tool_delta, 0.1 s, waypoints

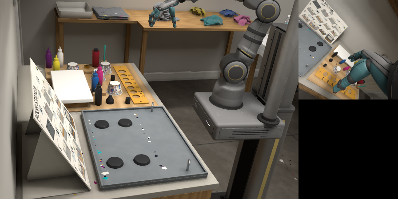R 96 386 1448, 0 100 0, -98 0 -20, 81, tips 13 -10 103, 18 89 104, 3 89 105. Base. Camera 741, 5 45 89, 100 -10 0

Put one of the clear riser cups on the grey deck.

R468535533500500500496t500505501i500495501m500498500
